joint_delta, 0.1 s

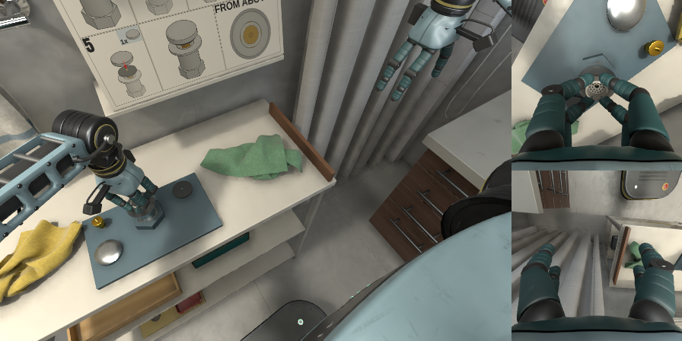R joints -40 84 66 112 -84 116 109, 348 -451 286, 0 0 -100, 0 100 0, 112, tips 19 -66 131, 19 66 131, -19 66 131, -19 -66 131. L joints 92 29 -104 81 -86 77 91, 534 130 95, 0 0 -100, 76 64 0, 5, tips 19 10 130, 19 -11 130, -19 -11 130, -19 11 130. Torso joints 655. Base. Camera 144 81 630, 47 -33 -82, -58 -82 0

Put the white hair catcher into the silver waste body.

L496496498495497497500495t499493497i501511495m501510496r501490496 B500500500
